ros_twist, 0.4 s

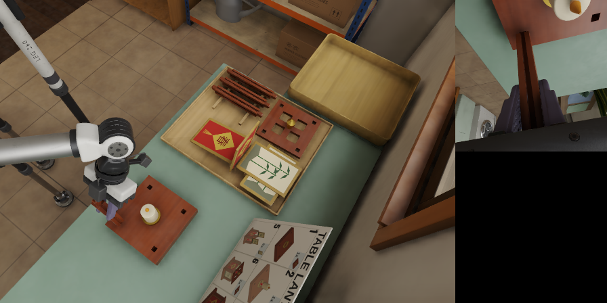R 761 93 149, 14 -48 -86, 96 29 0, 22. Base. Camera 1081 175 875, -33 31 -89, 62 78 4

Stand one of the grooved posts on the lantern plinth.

twist: {linear: {x: 0.000, y: 0.000, z: -0.021}, angular: {x: 0.00, y: 0.00, z: 0.00}}
gripper: {position: 0.000}
cmd_vel: {linear: {x: 0.000, y: 0.000}, angular: {z: 0.000}}
